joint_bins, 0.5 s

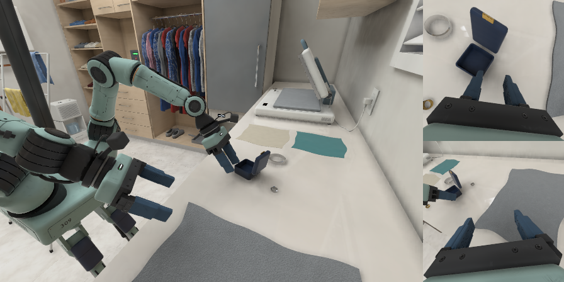R joints -18 8 -7 111 41 10 110, 468 -78 124, 69 44 -58, 54 -84 0, 88. L joints -53 37 -69 91 36 31 152, 525 188 54, 56 0 -83, 0 -100 1, 46. Torso joints 274. Camera 692 -311 407, -39 80 -45, 91 42 -3

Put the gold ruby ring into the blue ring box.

128 128 128 128 128 128 128 239 117 112 81 150 114 143 141 124 128
